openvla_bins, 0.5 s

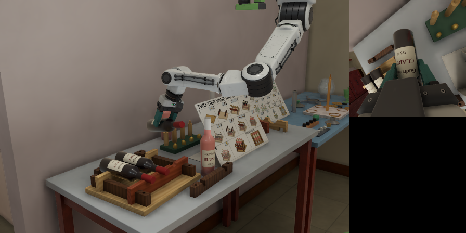R -50 31 1505, -33 86 40, 83 6 55, 57. Base. Camera 619, -3 -96 -27

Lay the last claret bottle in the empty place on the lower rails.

100 181 63 155 73 140 127 128 128 128
